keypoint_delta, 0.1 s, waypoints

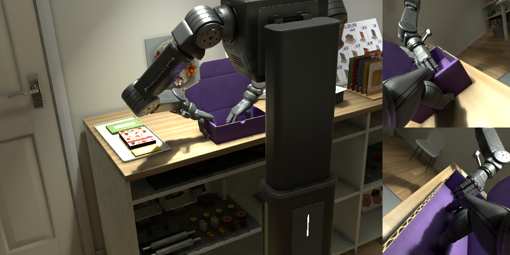R 153 743 1679, -1 100 1, -92 -1 -40, 72, tips 13 -3 105, 18 82 106, 4 82 105, -10 83 102, -23 83 89. L 24 737 1620, 19 98 -8, -92 14 -36, 3, tips 16 -34 103, 18 -50 105, 3 -49 105, -10 -50 101, -23 -50 92. Base. Camera 1597, -3 40 92, 100 7 0

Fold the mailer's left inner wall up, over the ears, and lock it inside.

R484502536505499502497500497t500500500i500500500m499500501r500499500l500501499 L483500537506500501498501498t504467478i498521490m501510495r500503499l500501500 B500500500
